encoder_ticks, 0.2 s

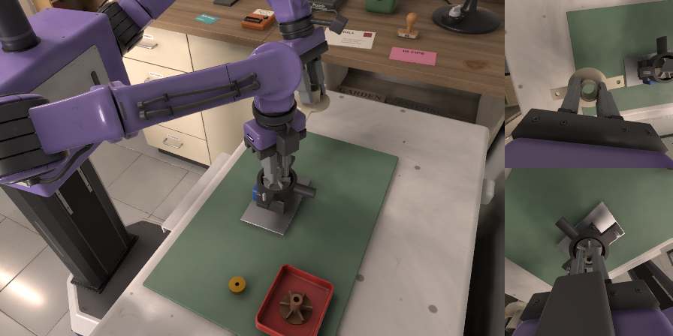R joints 118 8 65 68 93 99 -123, 558 -12 93, 1 1 -100, -59 -80 -1, 16. L joints 130 44 61 96 87 82 -4, 574 186 138, 31 -15 -94, -43 -90 0, 30. Torso joints 630. Camera 704 -459 582, -28 64 -71, 94 35 -5
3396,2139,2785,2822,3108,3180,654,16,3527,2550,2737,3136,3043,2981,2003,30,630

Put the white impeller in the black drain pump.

3374,2133,2778,2816,3106,3168,661,0,3523,2545,2738,3124,3046,2982,1995,20,628
